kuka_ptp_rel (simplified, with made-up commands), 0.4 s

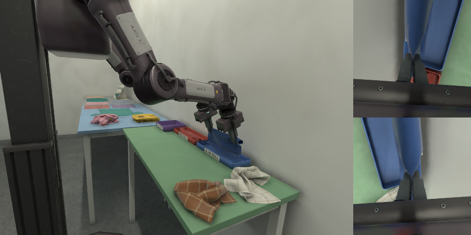R joints 25 10 -23 67 -22 -63 -47, 632 -150 110, 39 0 -92, 92 -1 39, 3. L joints 35 2 -41 56 -20 -62 -33, 633 30 110, 40 0 -92, -92 0 -40, 4. Torso joints 870. Base. Camera 58 -721 365, 43 88 -21, 90 -44 3

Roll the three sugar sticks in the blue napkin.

R: PTP_REL {A1 3.99, A2 -0.52, A3 -2.83, A4 -6.93, A5 3.10, A6 5.11, A7 -1.19}
R: GRIP(2.6)
L: PTP_REL {A1 3.83, A2 -1.88, A3 -2.02, A4 -8.12, A5 3.07, A6 5.82, A7 -1.49}
L: GRIP(1.4)
